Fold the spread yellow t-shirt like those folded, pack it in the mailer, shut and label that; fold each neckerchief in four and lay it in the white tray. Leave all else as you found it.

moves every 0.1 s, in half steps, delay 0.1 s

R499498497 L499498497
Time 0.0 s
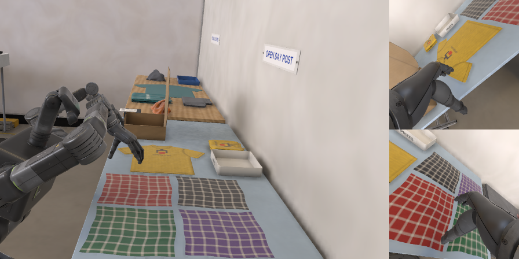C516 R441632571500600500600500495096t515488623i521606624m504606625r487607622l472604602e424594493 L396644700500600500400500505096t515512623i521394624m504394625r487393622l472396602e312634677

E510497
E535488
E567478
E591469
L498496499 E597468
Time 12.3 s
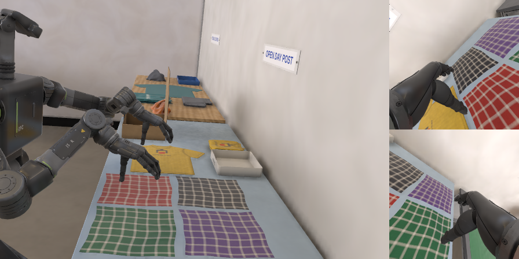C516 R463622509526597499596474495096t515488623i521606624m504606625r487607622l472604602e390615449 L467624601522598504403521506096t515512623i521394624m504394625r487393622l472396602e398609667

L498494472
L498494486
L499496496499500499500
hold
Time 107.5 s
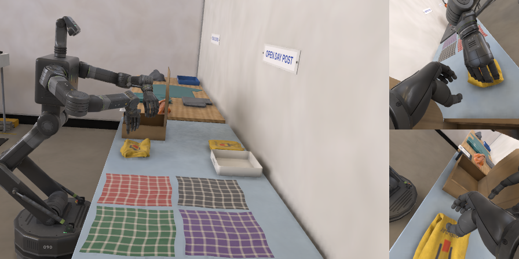C516 R419650716500600499497501600041t515519624i521575625m504575625r487576622l473577610e375598632 L442632734508598480465521591041t515481624i521425625m504425625r487424622l472422610e388601832

R497510510488500499500 L515550445500524500500
R497510510488500499500 L510552449500522500500
R497512508490500499500 L506556454502520498500
R497516508490500499500 L503558464500512498500
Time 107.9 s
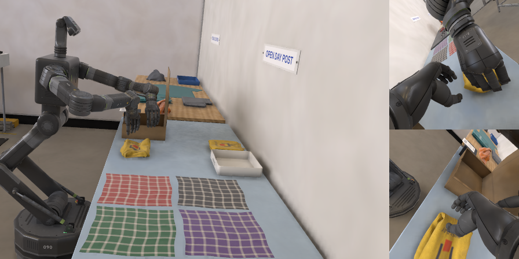C516 R419652717500600490497510600041t515519624i521575625m504575625r487576622l473577610e377598635 L445643723504598479480521596041t515481624i521425625m504425625r487424622l472422610e390605817

R497520508488500499500 L499560470
R497518508490500499500 L498548480
R499512508492500499500 L495532488
L496516496
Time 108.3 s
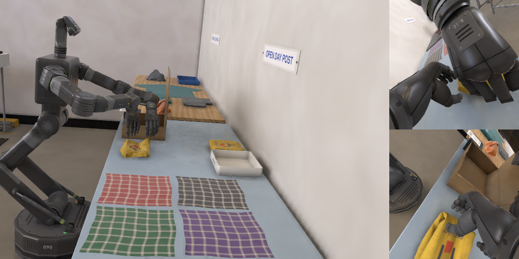C516 R419656718501599484497516599041t515519624i521575625m504575625r487576622l473577610e380599638 L446654717503598479484521596041t515481624i521425625m504425625r487424622l472422610e389611807

R498500502
L498498500
hold
hold
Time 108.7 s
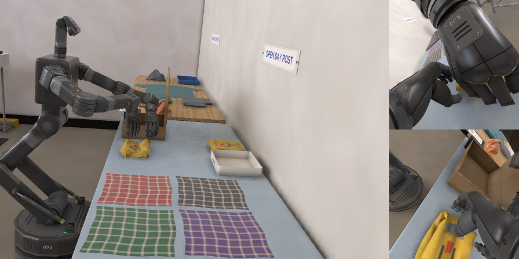C516 R419657718501598483497518598041t515519624i521575625m504575625r487576622l473577610e381599638 L445655717504598479483521596041t515481624i521425625m504425625r487424622l472422610e389612806

hold
L498496504
R497498506 L497496506
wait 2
L498498504
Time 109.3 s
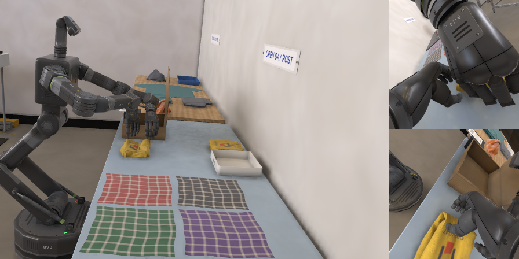C516 R419657718501598483497517598041t515519624i521575625m504575625r487576622l473577610e381599639 L445655717504598479483521596041t515481624i521425625m504425625r487424622l472422610e389612807

hold
hold
R500504502 L498504500
R500510500 L498512500
R500520500 L498522498e501500492
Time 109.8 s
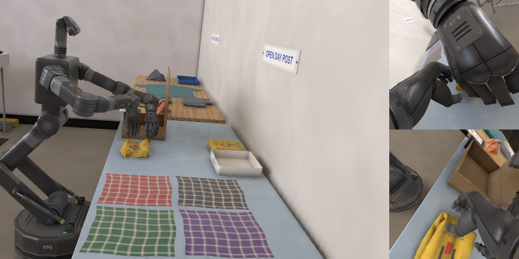C516 R419658718501598483497517598041t515519624i521575625m504575625r487576622l473577610e381599639 L445656717504598479483521596041t515481624i521425625m504425625r487424622l472422610e389612807

R500524500498500500500e504502504 L500528498e503494492
R502528500 L500532500e503494490
R502526500 L500532500e501496488
R502526498498500500500 L498530500e501498488
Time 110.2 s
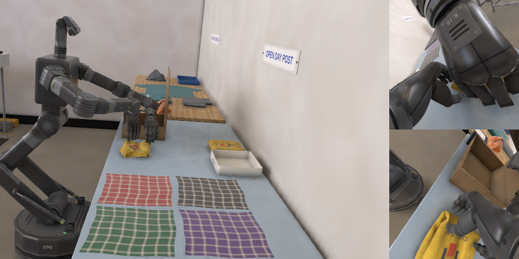C516 R420663718501598482497518598041t515519624i521575625m504575625r487576622l473577610e381600639 L446662717503598479483521596041t515481624i521425625m504425625r487424622l472422610e389612806

R500526500 L498530498e501500486
R500522500 L500524500
R500514500 L500516500
R500506502 L498506500
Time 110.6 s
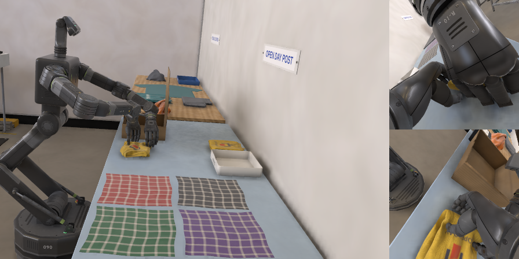C516 R420668718501598481497519598041t515519624i521575625m504575625r487576622l473577610e382602640 L446668716504598479483521596042t515482624i521425625m504425625r487424622l472422610e389612804

Rt500499501
Ri500501501
L498506502
Ri500502501
Rt501500500
Ri499503500
Ri499504500 Li500499500
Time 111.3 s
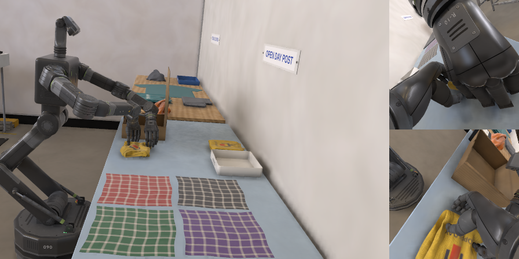C516 R420668718501598481497519598041t515518625i521574625m504575625r487576622l473577610e382603640 L446668716504598480483521596042t515482624i521425625m504425625r487424622l472422610e389612803

Rt500502500i500500501m500499501r500498500 Lt500498500i500501500m500501500r500502500
Rt500506500i500496501m500496501r500495500l500497500 Lt500495500i500505500m500505500r500505500l500503500
Ri500495500m500495500r500494500 Lr500505500
Rt500505500i500493500m500494500r500494500l500497500 Li500505500m500505500r500505500l500504500
Rt500505500i500493500m500494500r500494500l500496500 Lt500496500i500505500m500505500r500505500l500504500
Rt500506500i500494500m500494500r500494500 Li500505500m500505500r500505500l500504500
